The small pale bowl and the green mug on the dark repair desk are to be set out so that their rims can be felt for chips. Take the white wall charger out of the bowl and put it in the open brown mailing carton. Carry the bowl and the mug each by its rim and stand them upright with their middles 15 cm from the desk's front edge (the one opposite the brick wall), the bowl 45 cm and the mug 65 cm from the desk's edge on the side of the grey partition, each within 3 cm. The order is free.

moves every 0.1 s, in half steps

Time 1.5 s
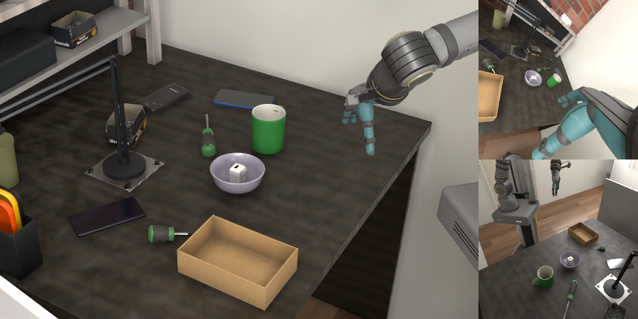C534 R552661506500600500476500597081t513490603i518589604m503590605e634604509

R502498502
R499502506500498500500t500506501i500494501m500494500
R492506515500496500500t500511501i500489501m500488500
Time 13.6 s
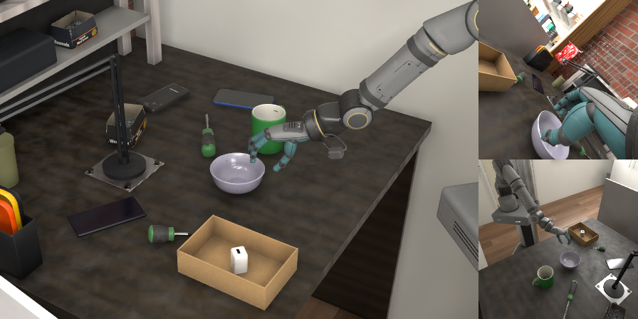C534 R516712560459591505409459509039t512513605i517565605m503565605e612624543

R518518574500512514500
R509522549
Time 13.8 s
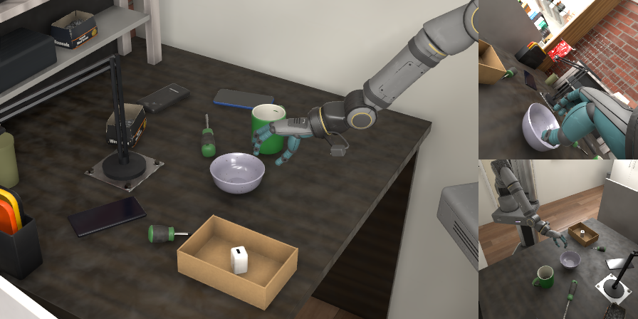C534 R518714567455589506412454513039t512513605i517565605m503565605e612625546

R504520528
R500514512
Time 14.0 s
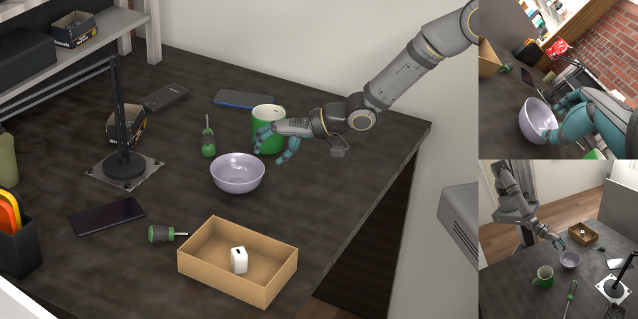C534 R518716570454588507413453514039t512513605i517565605m503565605e611627548

hold
hold
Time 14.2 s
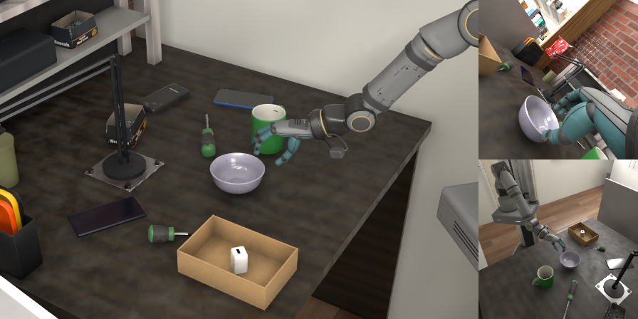C534 R518717571454588507413453514039t512513605i517565605m503565605e611628548

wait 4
R502498500
hold
hold
R500506500t500507500i500495500m500495500
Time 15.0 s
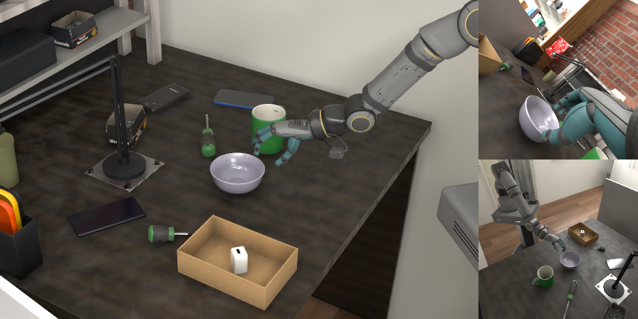C534 R518717570454588507413453514039t512513605i517565605m503565605e611628548

R496516501
R492534503t500506500i500495500m500495500
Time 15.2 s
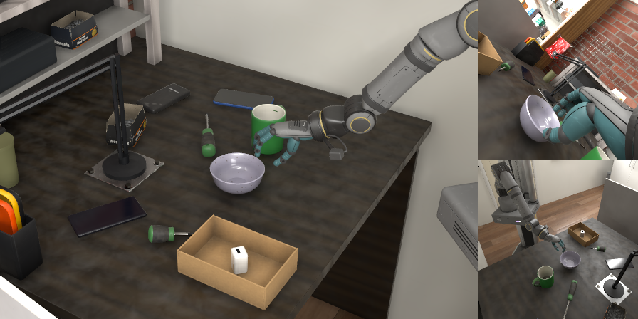C534 R518718570454588507413453514031t513518605i517561605m503561605e610629549

R488548504t500505500i500494500m500495500
R486556504t500505500i500495500m500495500
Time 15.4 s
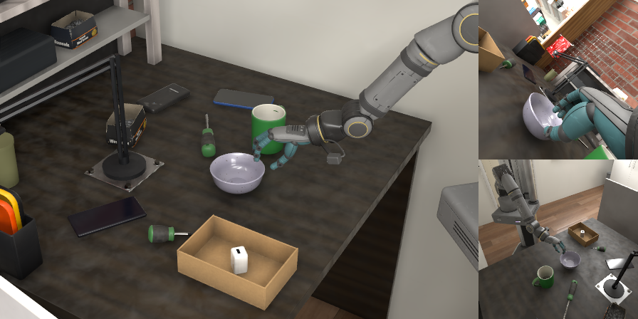C534 R517721571454588507413453514026t513521605i517559605m503559605e609632549

R488554504t500505500i500494500m500495500
R490542503t500505500i500494500m500495500
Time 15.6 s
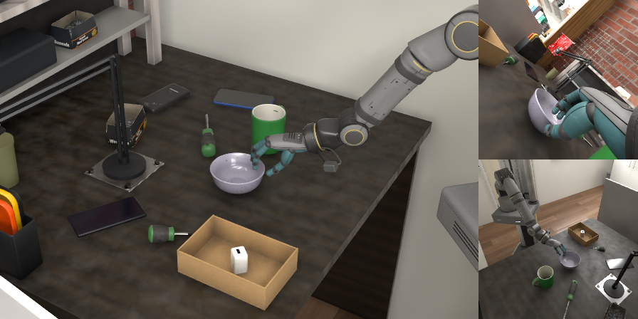C534 R515726571454588507413453514019t513524605i517555606m503556605e606636550

R494528503t500505500i500494500m500495500
R496514501t500505500i500494500m500494500
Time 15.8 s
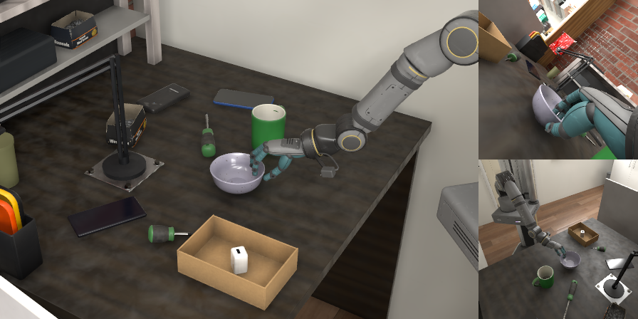C534 R515729571454588507413453514013t513526605i517551606m503552605e605638551

R500506500t500506500i500494500m500494500
Rt500506500i500494500m500494500
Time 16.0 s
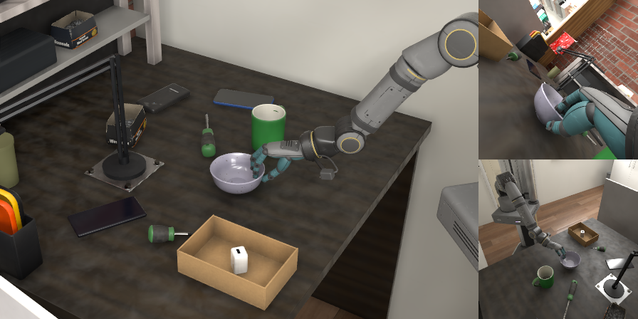C534 R514730571454588507413453514006t513530605i517548606m503549606e605639551

Rt500506500i500494500m500494500
Rt500502499i500497499m500499499
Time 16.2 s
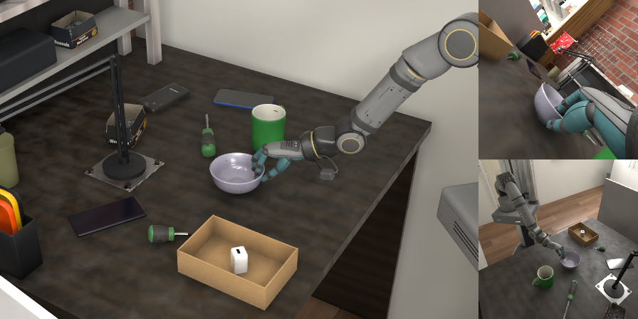C534 R514730571454588507413453514002t513532605i517546606m503546606e605639551

Rt501512495i500492496m501496497
Rt503523489i499486492m501493495
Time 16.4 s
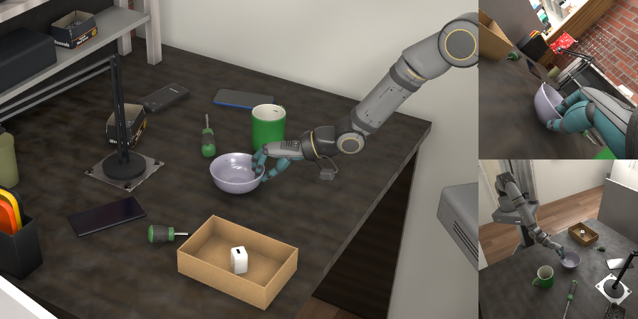C534 R514730571454588507413453514001t513532605i518544605m503546605e605639551

Rt504529484i498482490m501491495
Rt503527486i498482491
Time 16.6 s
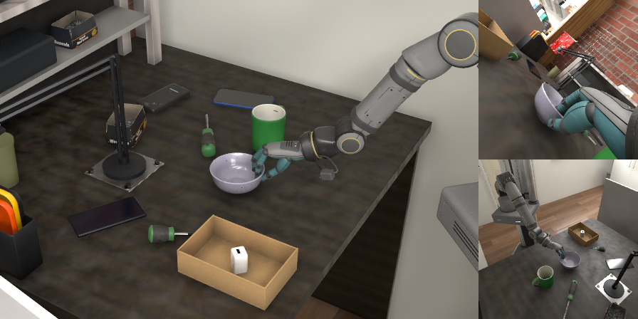C534 R514730571454588507413453514000t513534604i518544605m503546605e605639551

Rm501491495
hold
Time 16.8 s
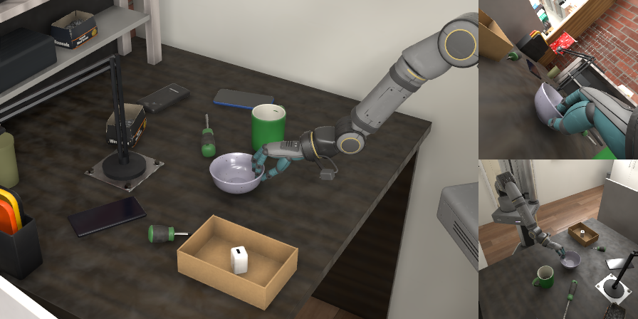C534 R514730571454588507413453514000t513534604i518544605m505546605e605639551

hold
R502486502499500504500
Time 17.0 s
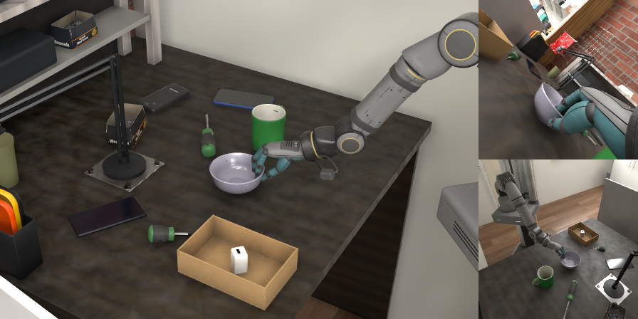C534 R514730571454588507413453514000t513534604i518544605m505546605e605639551

R504472499499500508500
R513450492502498512500
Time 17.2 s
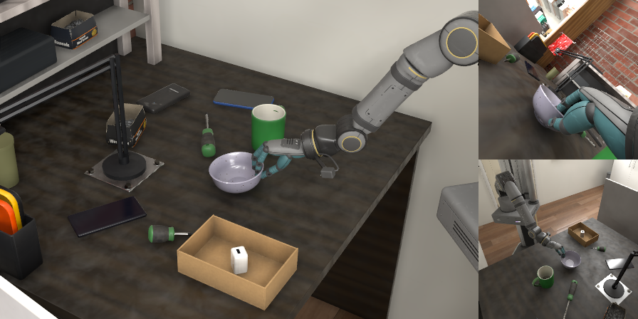C534 R514728571452587507414451514000t513534604i518544605m505546605e605638551

R527436478502496514500
R554442454502494514500
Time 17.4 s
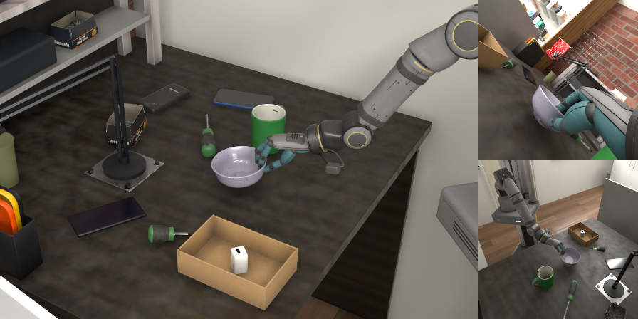C534 R517722569448585507416448512000t513534604i518544605m505546605e607635551

R580462433502492512500
R594482419501490508500
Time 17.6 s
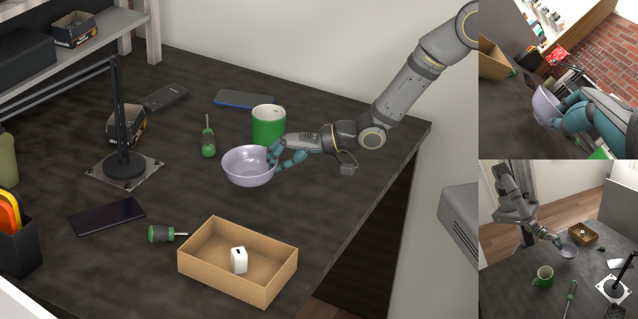C534 R523719563445584506417445510000t513534604i518544605m505546605e610629549

R594496419501490506500t504526486i498481490m499489494
R582508431498492502500
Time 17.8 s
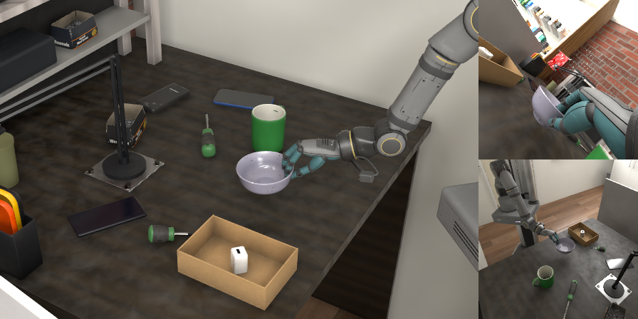C534 R531719556444583505418444508000t513534604i518545605m505546605e613625547

R563520445498494502500
R542524464
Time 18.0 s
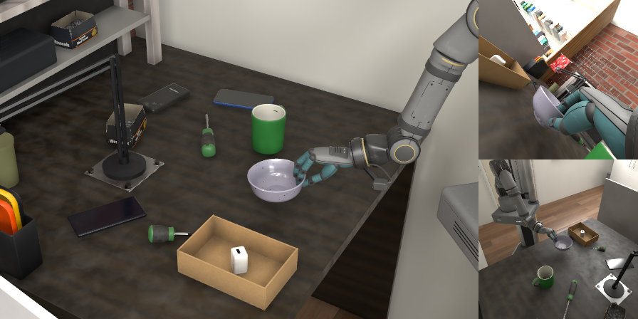C534 R536721551444583504418444507000t513535604i517545605m505546605e613624547

R524526481500496500500
R511516492500498500500
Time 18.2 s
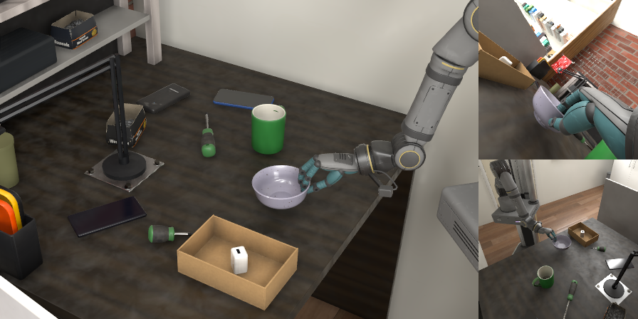C534 R538723550444583504418444506000t513535604i517545605m505546605e613625547

R506508499
hold
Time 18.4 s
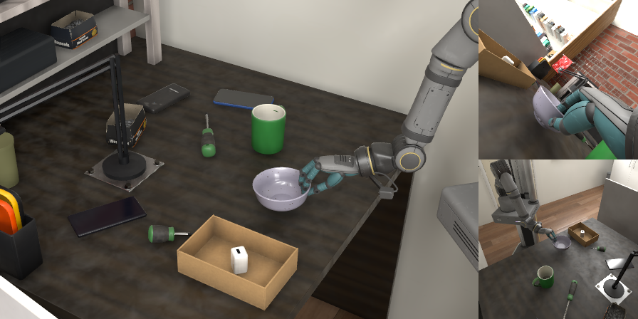C534 R538724550444583503418444506000t513535604i517545605m505546605e612626548

hold
hold
R500506500499500496500
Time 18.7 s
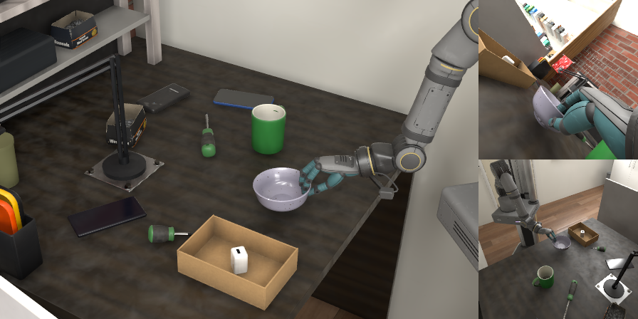C534 R538724550444583503418444506000t513535604i517545605m505546605e612626548

R500514500499500492500t505525487
R500522500500498488500
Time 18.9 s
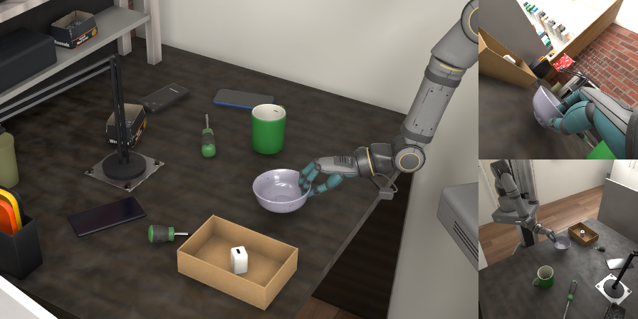C534 R538725550446584503416445506000t513534604i517545605m505546605e612627548

R500526502500498486500
R500524502500498488500e489506493
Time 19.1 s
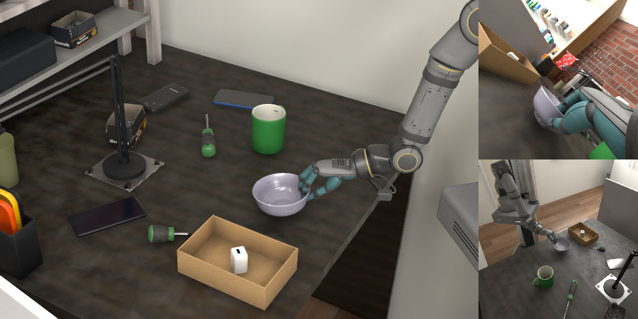C534 R538728550449586503414449505000t514534604i517545605m505546605e611627548

R500518502501500490500
hold
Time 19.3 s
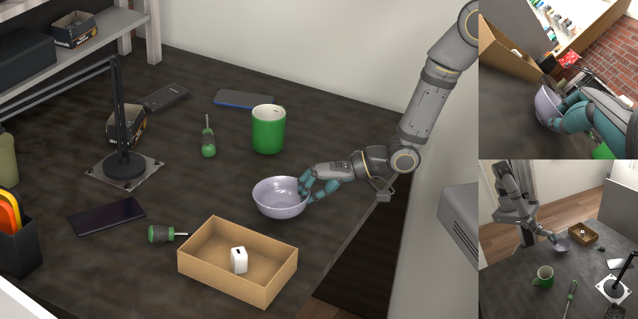C534 R538730550452588503412452505000t514534604i517545605m505545605e610628547

hold
hold
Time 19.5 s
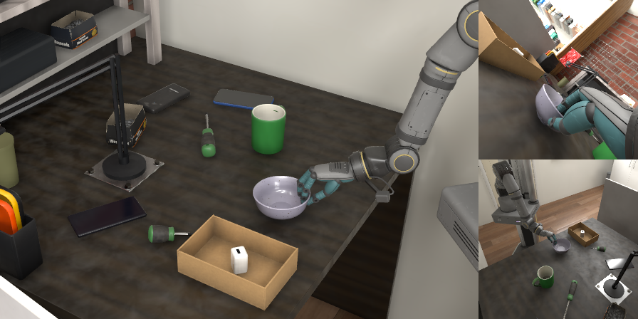C534 R538730550453588503412453505000t514534604i517545605m505545605e610628547

hold
hold
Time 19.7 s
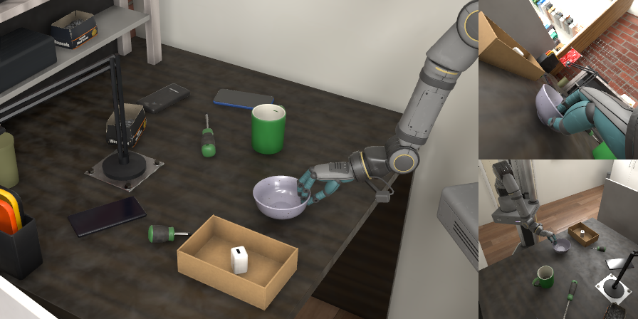C534 R538730550453588503412453505000t514534604i517545605m505545605e610628547

Rt503520491i499485493m500493497
R502498500t501507498i500495498m500498499
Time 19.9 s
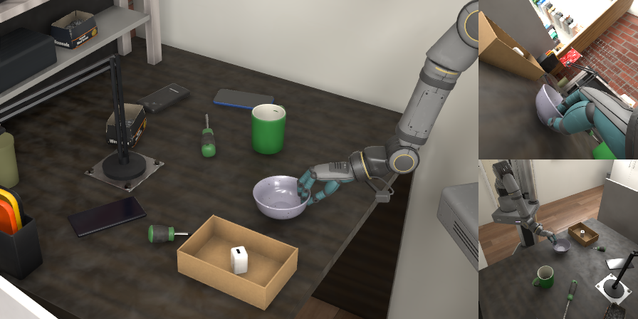C534 R538730550453588503412453505000t514534604i518545605m505545605e610628547

Rt500499500i499500500m500501500
R502494500t500499500i499501500
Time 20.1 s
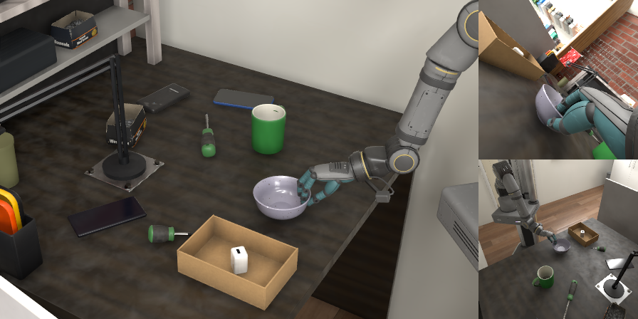C534 R538730550453588503412453505001t514533605i518545606m505546605e610628547

R506484501t500499500i499502500m500502500
R510472501t500499500i500502500m500503500
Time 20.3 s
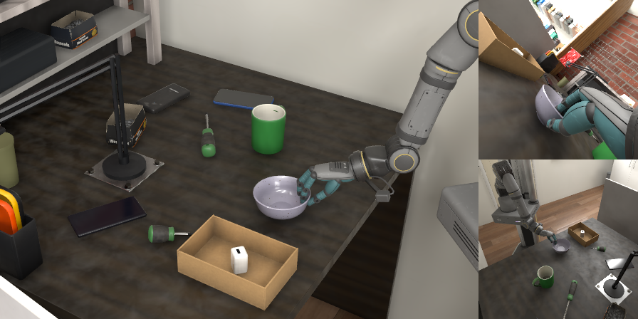C534 R538729550453588503412453505003t514531605i517547606m505547605e610627546

R514448502t500495500i500507500m500506500
R517428508498502500500t499488499i500511499m500511500
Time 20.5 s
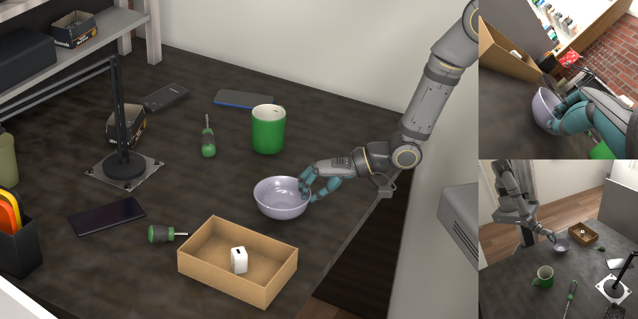C534 R539726550453588503412453505007t514529605i517549606m505549605e612624545

R513414535498512498500t499482499i500515500m499515501
R504416564497524494500t499487499m499511500
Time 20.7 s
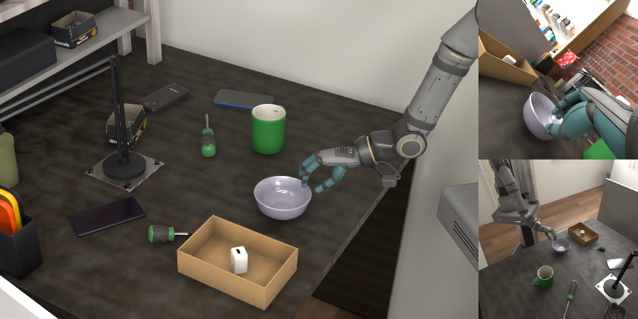C534 R540719551453588504412453507024t513521604i517557605m505558605e617619543

R491430596497532490500t500494500
R481448615497536490500
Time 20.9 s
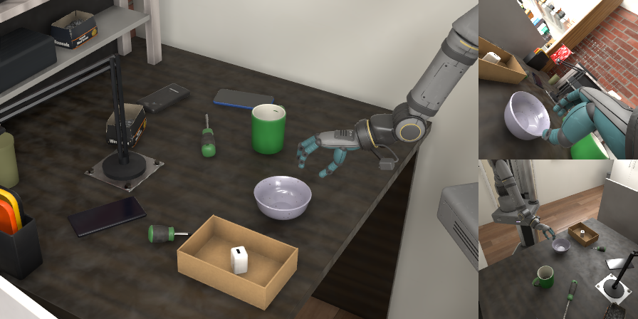C534 R540713558456589507412455515036t513514604i517563606m504563605e621615541

R472460627497538490500
R471464631497540490500
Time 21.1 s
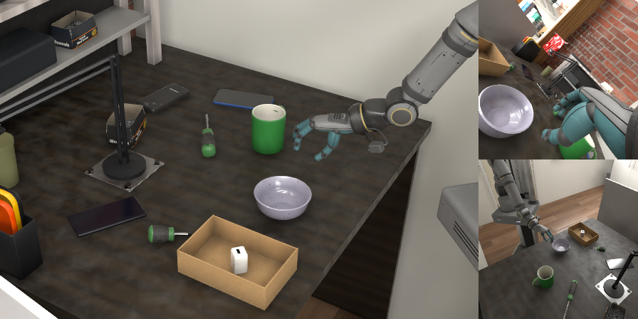C534 R538710569459591510413458525036t513515604i517563606m504564605e622614541

R471466631497540490500
R471466629495538491500
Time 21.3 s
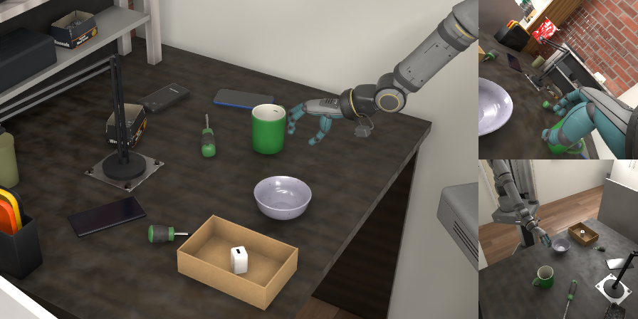C534 R535707580464592514415461536036t513515604i517563606m504564605e622615542

R472470625497536490500
R473476615497534492500
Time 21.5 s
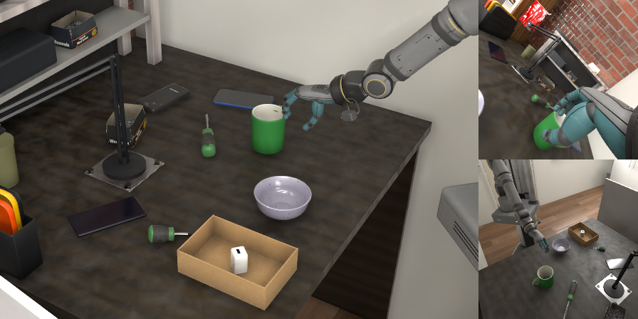C534 R533704591468593516418464545036t513515604i517563606m504564605e620617544

R477486598499528494500
R482498579499520496500
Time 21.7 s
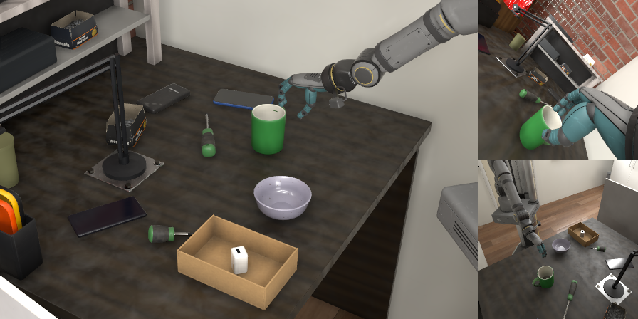C534 R531703600472594518422466553036t513515604i517563606m504564605e617619544

R489510554500512498500
R494516533
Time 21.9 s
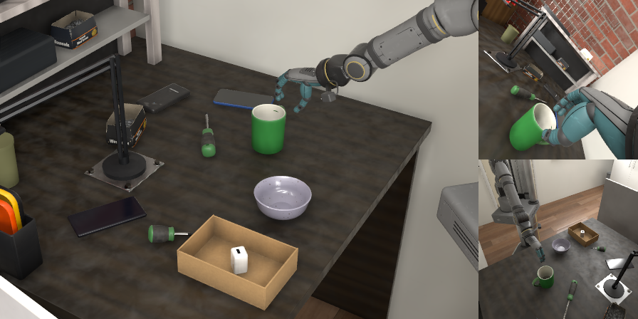C534 R530704605473595519424468556036t513515604i517563606m504564605e615622546

R496512517
hold
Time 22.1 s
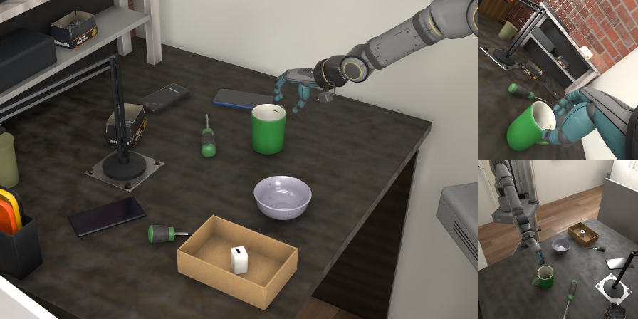C534 R529705607474595519424468557036t513515604i517563606m504564605e614624547

hold
R502500500
hold
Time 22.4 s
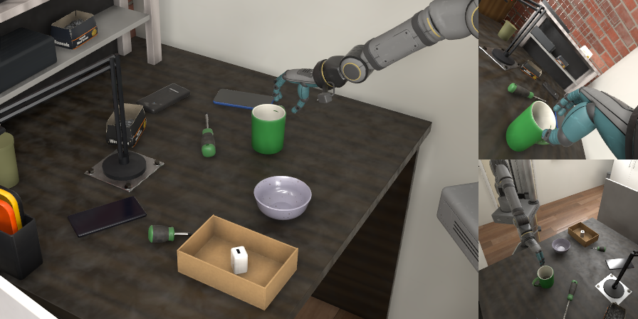C534 R529705607473595519424467557036t513515604i517563606m504564605e614624547

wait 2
R500506502t500503500i500496499m499498500
R498516502t500505500i500494499m499496500
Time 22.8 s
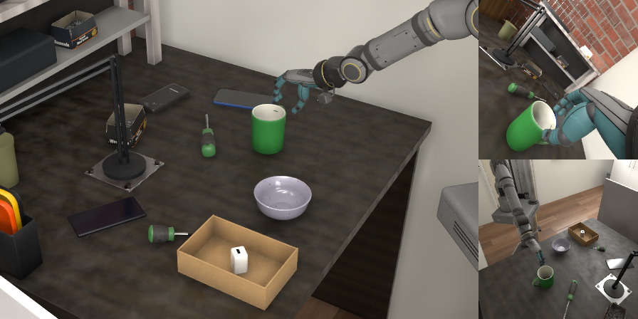C534 R529705607473594519424467557035t513515604i517563605m504563605e614624547

R496534503i501495500m500496500
R495548505502500498500t500504500i501496500m500496500
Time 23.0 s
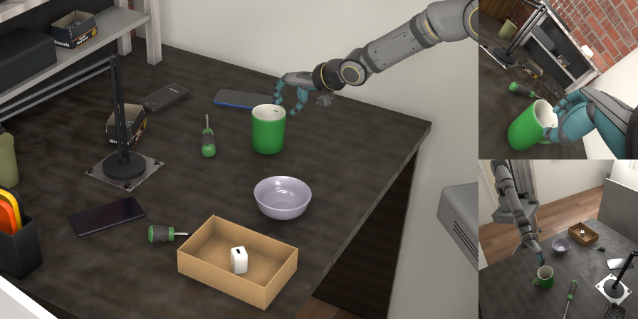C534 R529708607473595519424467557028t513519604i517559605m503561605e612625547

R493554505t500503500i500496500m500496500
R494552503t500503500i500496500m500496500
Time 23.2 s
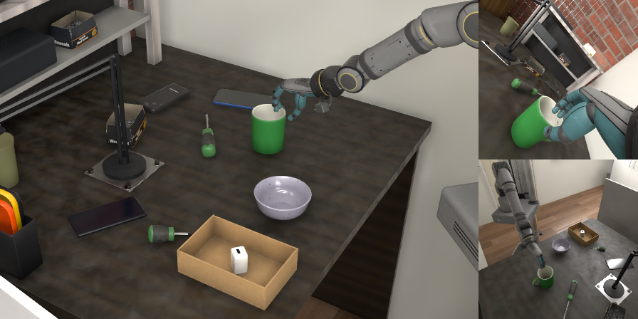C534 R528712607474595520424468557024t513520604i518556605m503558605e610628548

R496542503t500503500i500496500m500496500
R500528502t500504500i500496500m500496500
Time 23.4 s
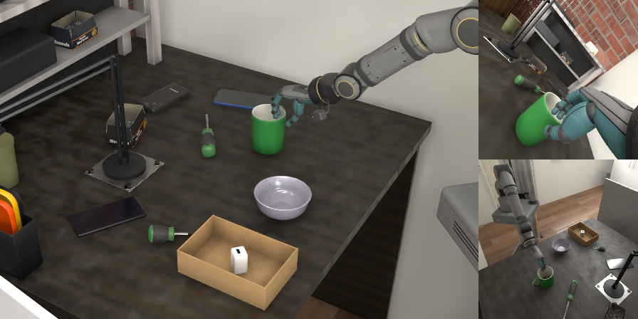C534 R527717608475595520424468557020t513522604i518554605m503556605e608631548

R500516502i500496500m500496500
Rt499504500i500496500m500496500
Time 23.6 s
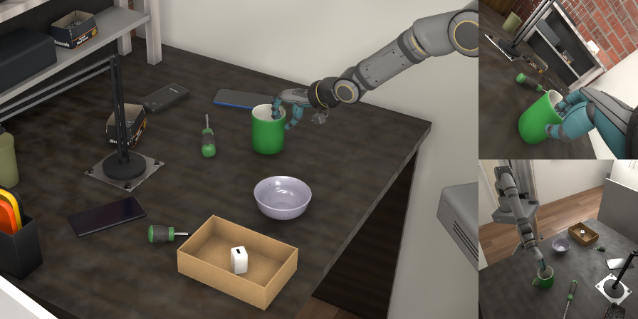C534 R527718608475595520424468557016t513524604i518552605m503553605e608632549

Rt499504500i500496500m500495500
Rt500504500i500496500m500495500
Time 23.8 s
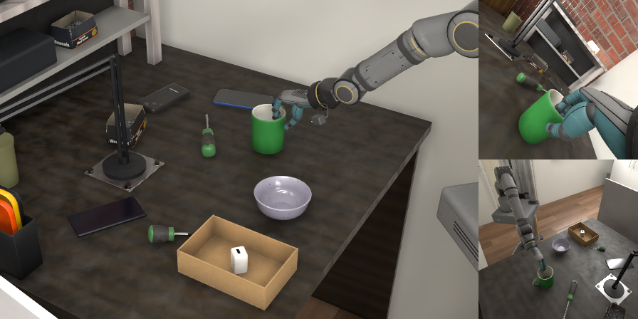C534 R527719608474595520424468557011t513526604i518549605m503551605e608632549

Rt500504500i500495500m500495500
Rt500504500i500495500m500495500
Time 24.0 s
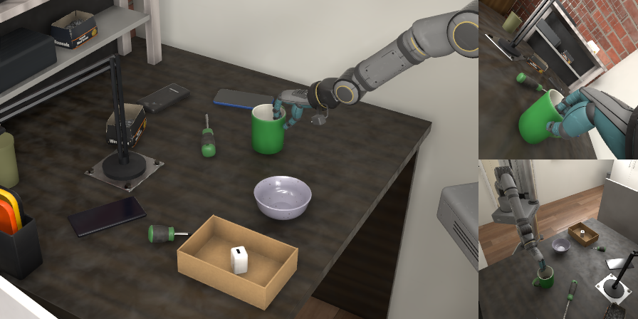C534 R527719608474595520424468557006t513528604i518547605m503548605e608632549

Rt500504500i500495500m500495500
Rt500504500i500499500m500501500
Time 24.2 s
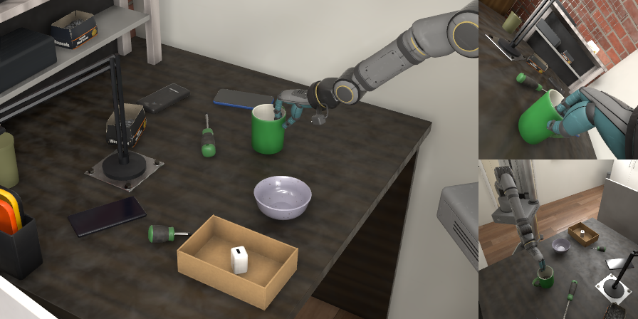C534 R527719608474595520424468557003t513530605i518545606m503546606e608632549

Rt500504499i499496499m500498499
Rt502514494i499490495m501495497
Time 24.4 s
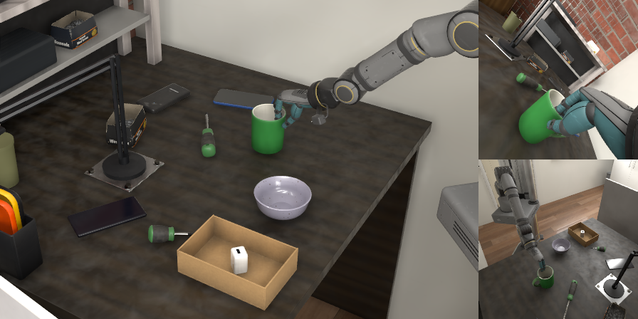C534 R527719608474595520424468557002t513531605i518545606m503547606e608632549

Rt503522489i498483491m501490495
Rt503524488i498482491m501490495
